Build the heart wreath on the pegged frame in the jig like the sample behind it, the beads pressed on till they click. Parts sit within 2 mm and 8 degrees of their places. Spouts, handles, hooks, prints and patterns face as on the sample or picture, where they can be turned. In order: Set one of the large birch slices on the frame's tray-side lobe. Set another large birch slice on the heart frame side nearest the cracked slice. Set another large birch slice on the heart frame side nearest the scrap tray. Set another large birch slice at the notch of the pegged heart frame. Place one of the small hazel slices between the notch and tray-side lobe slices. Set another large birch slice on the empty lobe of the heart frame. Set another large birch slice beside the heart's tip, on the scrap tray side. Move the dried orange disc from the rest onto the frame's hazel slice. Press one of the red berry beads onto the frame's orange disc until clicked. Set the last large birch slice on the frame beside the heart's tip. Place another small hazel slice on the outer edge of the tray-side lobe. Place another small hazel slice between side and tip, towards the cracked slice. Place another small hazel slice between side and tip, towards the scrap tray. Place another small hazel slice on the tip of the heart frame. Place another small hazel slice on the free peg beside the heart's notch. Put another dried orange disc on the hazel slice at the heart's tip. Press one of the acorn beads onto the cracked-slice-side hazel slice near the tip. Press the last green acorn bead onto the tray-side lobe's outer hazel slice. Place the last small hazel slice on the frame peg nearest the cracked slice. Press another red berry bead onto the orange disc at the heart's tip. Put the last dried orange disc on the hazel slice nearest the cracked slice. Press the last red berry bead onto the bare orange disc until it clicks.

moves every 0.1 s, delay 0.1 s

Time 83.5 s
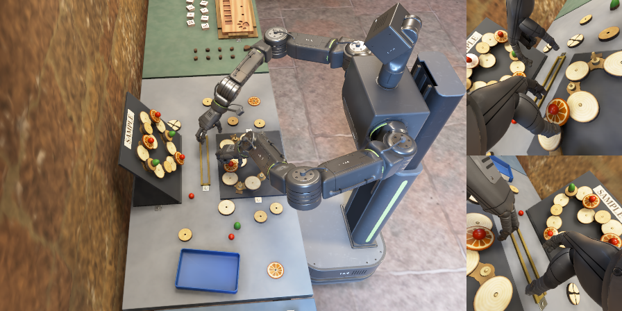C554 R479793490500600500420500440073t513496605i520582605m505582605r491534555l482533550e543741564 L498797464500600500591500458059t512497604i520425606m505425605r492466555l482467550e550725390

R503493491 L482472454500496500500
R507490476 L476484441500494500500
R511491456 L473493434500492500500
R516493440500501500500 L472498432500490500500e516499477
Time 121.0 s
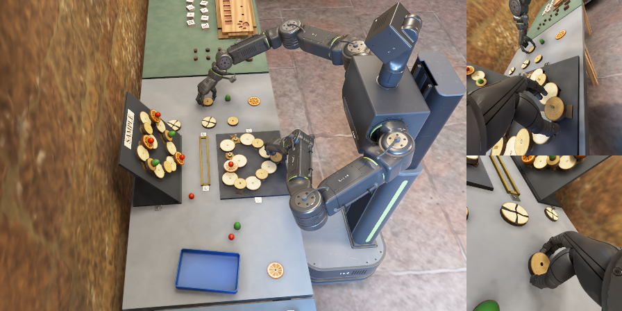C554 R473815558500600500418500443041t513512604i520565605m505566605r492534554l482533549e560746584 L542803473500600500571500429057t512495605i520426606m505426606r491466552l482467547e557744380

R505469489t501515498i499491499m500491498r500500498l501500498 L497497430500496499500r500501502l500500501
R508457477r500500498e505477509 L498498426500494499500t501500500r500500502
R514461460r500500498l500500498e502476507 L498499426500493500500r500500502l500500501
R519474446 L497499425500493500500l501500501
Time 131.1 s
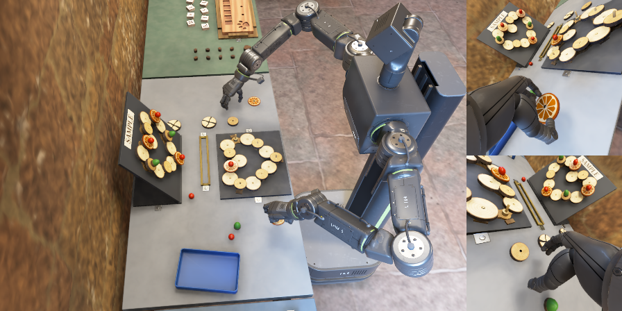C554 R499802547500600500418500443057t513504604i520574606m505574606r492534555l482533550e578734599 L538800413500600500590500457031t513489591i513430592m505462553r492465548l482465543e603733349

R489507547 L506500574
R493509531 L506499574
R497507515 L506499574e423514545
L506499573e426514553
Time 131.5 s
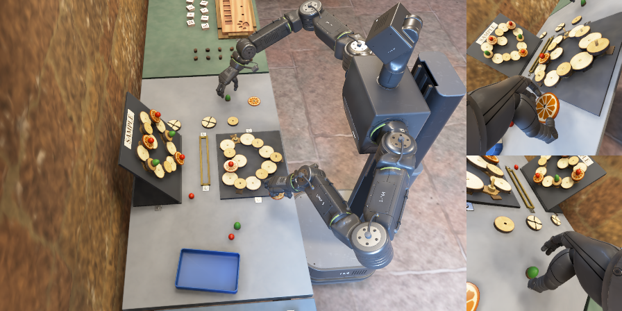C554 R495805563501600499418500443057t513504604i520574606m505574606r492534555l482533550e579735599 L540800437500600500590500457030t513489591i512429592m505462553r492464547l482465542e579736359

L506499573e431515561
L506500573e435508570
L506501571501500500500e441496575
L506504564e450484576
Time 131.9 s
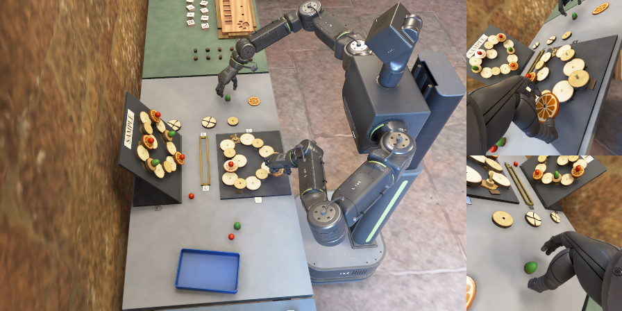C554 R495805564500600500418500443057t513504604i520574606m505574606r492534555l482533550e579735599 L541800461500600500591500458030t513489591i512429592m505462553r492464547l482465542e556739380

L504506549e465482563
L504508531500500500500e478482546
L502507515e489489524
hold
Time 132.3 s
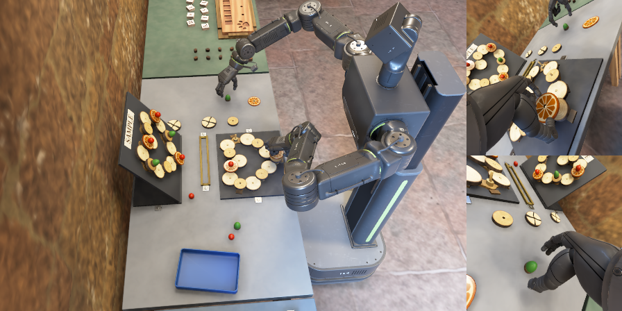C554 R495805564500600500418500443057t513504604i520574606m505574606r492534555l482533550e579735599 L542802477500600500591500458030t513489591i512429592m505462553r492464547l482465542e546734398

hold
R501499499
hold
hold
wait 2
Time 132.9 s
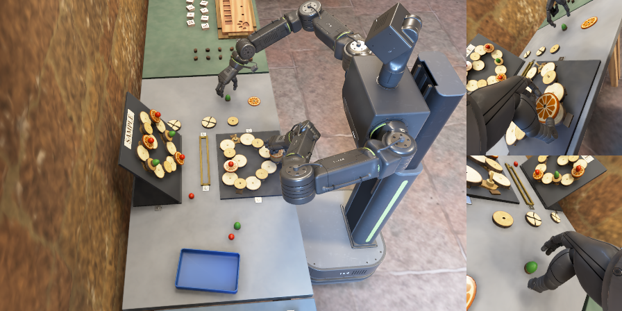C554 R495805564500600500418500443057t513504604i520574606m505574606r492534555l482533550e579735599 L542803478500600500591500458030t513489591i512429592m505462553r492464547l482465542e546733398

R501499497 L502500497
hold
L502500497
hold
hold
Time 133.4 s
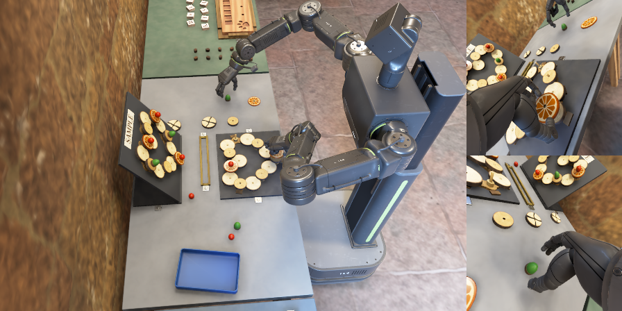C554 R495805563500600500418500443057t513504604i520574606m505574606r492534555l482533550e579735599 L543803478500600500591500458030t513489591i512429592m505462553r492464547l482465542e546733398

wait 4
Rt500506500i500495500m500494500 L501501499t499494498
R501501499t500512500i500490500m500489500 L501503499
R501503499t500504500i500499500m500499499 L502505499
R501505499t500508500i500497500m500497499r500500498l500500498 L502505499
R502506499t500502500i500497500m500496500r500499500l500499500 L501505499
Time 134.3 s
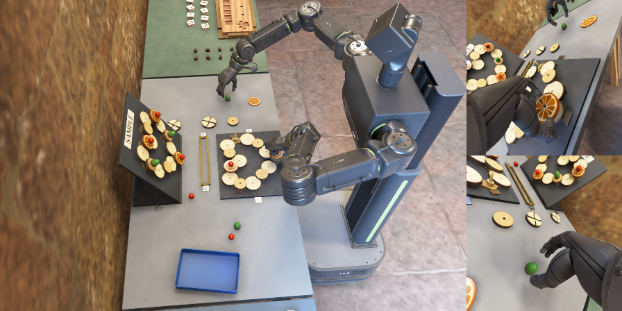C554 R495806563500600500418500443044t513512605i520568606m505568605r492534555l482533550e579736599 L543804477500600500591500458030t513488591i512429592m505462553r492464547l482465542e546735398

R502506499t500504500m500495500 L501504499
R501506499i500495500m500495500r500500501l500500501 L501504499
R501506499t500505499m500499499 L501504499
R501506499t500501500m500499500 L501504499
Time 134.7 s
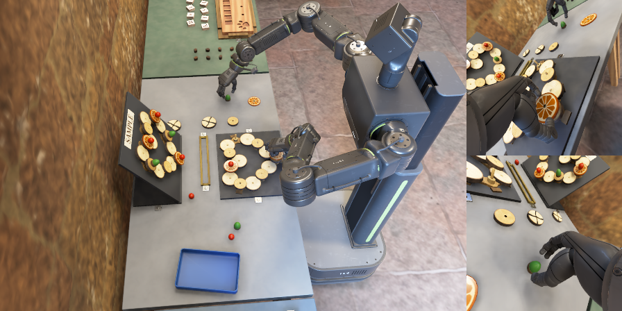C554 R495809563500600500418500443035t513515605i520564606m505563605r492533555l482532550e578736599 L543805477500600500591500458030t513488591i512429592m505462553r492464547l482465542e546736398

R501507499t500503500i500498500m500498500 L501505499
R501507499t500499501i500500499m500500501 L501505500
R501507499t500499500 L501506500
R501505499i500501500 L501505499
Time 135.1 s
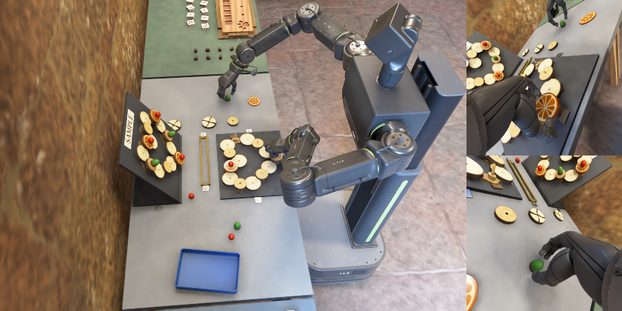C554 R495811563500600500418500443032t513517605i520562605m505562605r492534555l482533550e578737598 L543807478500600500591500458030t513488591i512429592m505462553r492464547l482465542e546737398

R501503499 L501504499
hold
hold
hold
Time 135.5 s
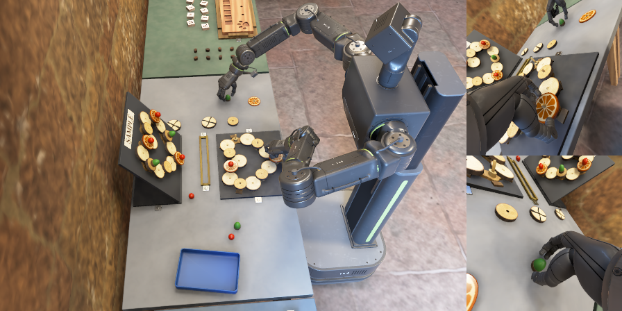C554 R495812563500600500418500443034t513516604i520563605m505563606r492534555l482533550e577738598 L543809477500600500591500458030t513488591i512429592m505462553r492464547l482465542e547738398

R501502499t500503500i500497500m500496500 Lt499496498i501507499
R501505499t500505500i500495500m500494500 Lt500499500i501502500
Ri500495500 Lt500501500i500500501
Rt500504500i500495500m500494500 Lt500502500i500499502
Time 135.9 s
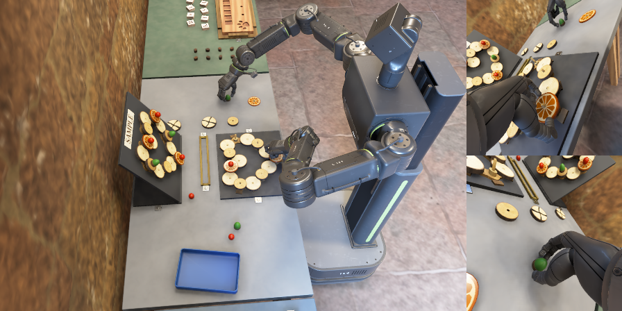C554 R495814563500600500418500443026t513520604i520559605m505558606r492534555l482533550e577738598 L543809477500600500591500458031t513489591i513429592m505462553r492464547l482465542e547738398

Rt500504500i500495500m500494500 Lt500502501i500497503
Ri500495500m500494500 L501499499t500503502i500496504
Rt500504500i500494500m500494499 L501493499t500506505i500493507m500500501r500501501l500501501
Rt499499500i500494500m500499499 L500485497t500506506i500495506m500501504r500501504l501502502e500487497
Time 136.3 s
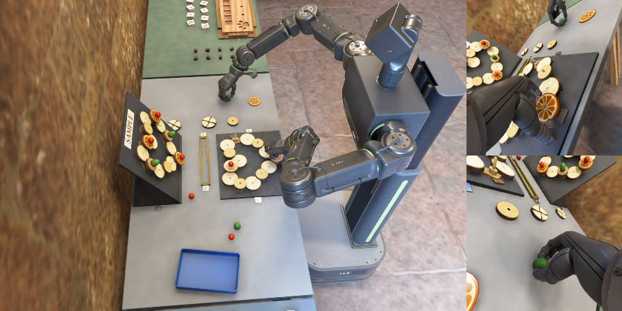C554 R495814563500600500418500443019t513522605i520553606m505553606r492534555l482533550e577738598 L543808477500600500591500458036t513492593i513424597m505462553r492464547l482465543e547738398

Ri500494500 L494477486i500500502m500500505r500501503l500501503e505478484
Rt500506499i500498499m500496499 L486473472t500503502m500500505r500501506l501502504e512472468
Rt502515496i499497498m499492497r500500498l501500498 L478478456m500500505r500501504l500501505e522472453
Rt502517496i499497498 L472487445m500501504r500501504
